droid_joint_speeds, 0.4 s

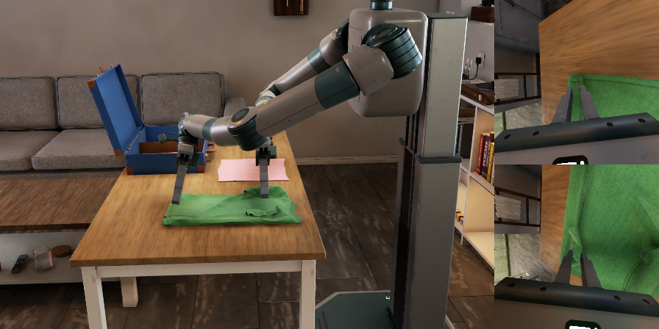R joints 46 38 -83 123 57 -52 80, 402 20 64, -1 65 -76, 0 -76 -65, 19. L joints 61 -4 -80 58 30 -110 62, 681 49 63, 19 59 -78, 14 -81 -57, 19. Torso joints 747. Base. Camera 472 1636 701, -1 -95 -32, -100 2 -2

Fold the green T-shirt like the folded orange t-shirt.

[0.23, 0.26, 0.00, 0.19, 0.21, -0.22, -0.02, 0.77, 0.00, 0.21, 0.20, 0.54, 0.25, -0.14, 0.06, 0.77, 0.001, 0.000, 0.000, 0.000]
